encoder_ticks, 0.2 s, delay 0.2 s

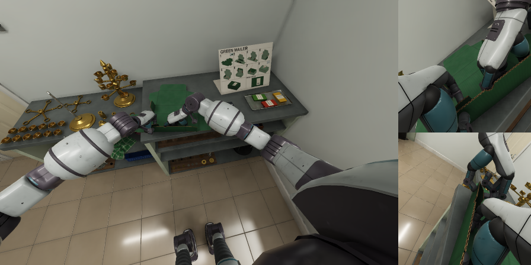R joints 49 27 -47 92 62 -65 -37, 657 -2 2, 4 1 -100, 26 97 2, 28, tips 24 25 133, 25 92 135, 8 54 93. L joints 53 47 -60 110 27 -55 42, 667 134 50, 11 -4 -99, -93 35 -12, 9, tips 25 -37 133, 26 -78 135, 9 -55 83. Torso joints 529. Base. Camera 141 -18 693, 54 -13 -83, -24 -97 0
2608,2350,1512,3092,2753,1311,1632,28,24,25,133,25,92,135,8,54,93,2651,2587,1363,3303,2359,1426,2529,9,25,-37,133,26,-78,135,9,-55,83,529,0,0,2048

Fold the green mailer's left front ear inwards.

2608,2344,1503,3075,2742,1315,1627,41,23,20,136,22,107,141,8,54,93,2655,2584,1363,3295,2364,1430,2523,8,25,-38,132,27,-78,135,9,-55,89,528,0,0,2048
